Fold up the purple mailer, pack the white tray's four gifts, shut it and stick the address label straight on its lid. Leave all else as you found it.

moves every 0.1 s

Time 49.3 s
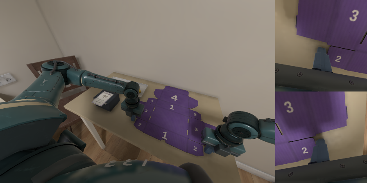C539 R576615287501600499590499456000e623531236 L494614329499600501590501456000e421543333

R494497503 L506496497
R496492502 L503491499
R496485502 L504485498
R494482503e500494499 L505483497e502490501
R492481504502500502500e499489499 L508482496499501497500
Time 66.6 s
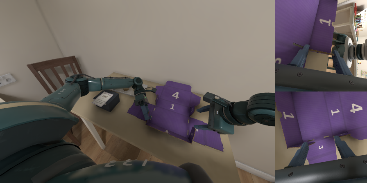C539 R565588310486588546541463583067e626533229 L515604323529552420470425441060e433559334

R465508479496504490493
R462509478496505489500e481489541
R462510478496505489493e473488547
R463511478495505489500
R466513481496505490493
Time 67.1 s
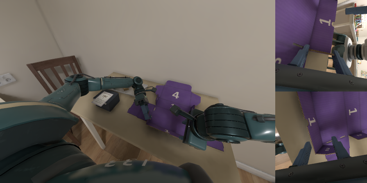C539 R546593298508592539540461583049e614528251 L515604323529552420470425441060e433559334

R473519489498505491500
R483525498501504491493
R494525507506502492500
R503521513510501494493
R507518515511500495500
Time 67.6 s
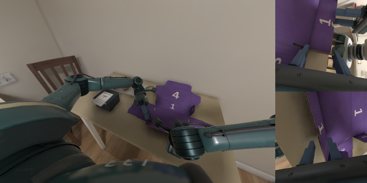C539 R541604300523585547538448576032e600532267 L515604323529552420470425441060e433559334

R507516514511500494493
R506513512510500495500
R504510509508500496500e492505506
R503506505
hold
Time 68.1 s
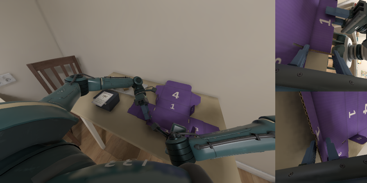C539 R543610305529576558533435569025e596536270 L515603323529552420470425441060e433559334

hold
hold
R500500500501500500492
hold
R499500500500500500492
R499500500499500500492
